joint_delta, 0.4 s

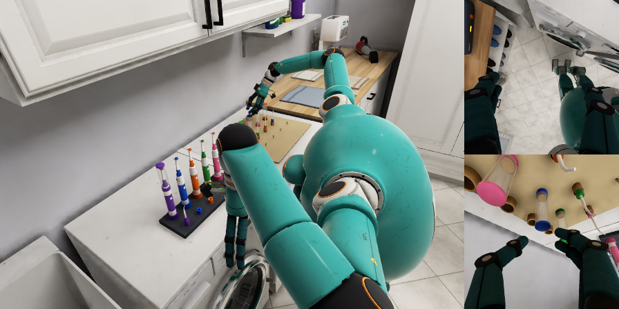R joints 70 112 -82 79 -31 53 21, 442 -601 143, 50 30 -81, -53 85 -2, 42, tips 0 -30 146, 12 29 147, -12 29 147. L joints 69 112 -20 136 -50 100 -34, 246 312 277, 0 1 -100, 0 -100 -1, 126, tips 0 75 145, 12 -74 147, -12 -74 147. Torso joints 466. Base. Camera 120 717 772, 27 -79 -55, -96 -27 -7

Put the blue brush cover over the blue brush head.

R495497497501504491495501t500500500i500500500m500500500 L500500500500500500500500 B500500500
